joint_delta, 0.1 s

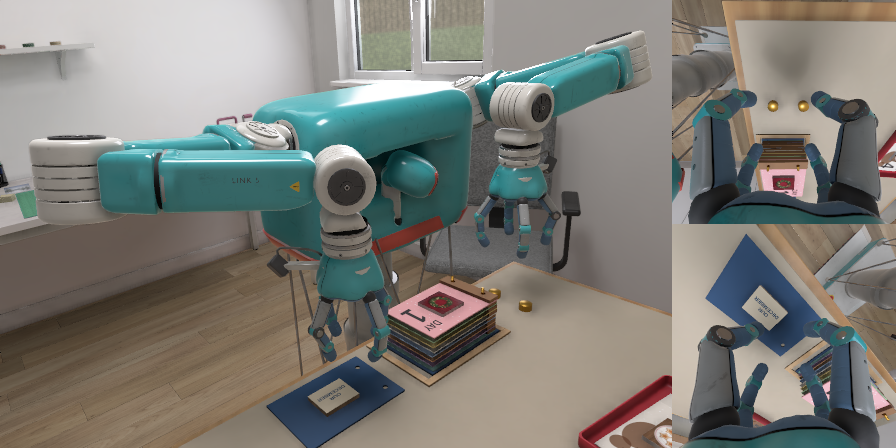R joints 72 87 -65 131 98 -84 -30, 348 -326 942, 0 0 -100, 0 100 0, 60, tips 0 -37 123, 37 0 123, 0 37 123, -37 0 123. L joints 104 33 -79 109 -77 82 142, 351 17 974, 1 0 -100, 70 71 1, 79, tips 0 46 124, 46 0 123, 0 -47 123, -47 0 123. Torso joints 399. Base. Camera 780 -653 1308, -76 55 -36, 61 79 -8

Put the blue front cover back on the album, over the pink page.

R454541489489474537442501t500499500i500500500m500501500r499500500 L500500500500500500500501t500500500i500500500m500499500r500500500 B500500500
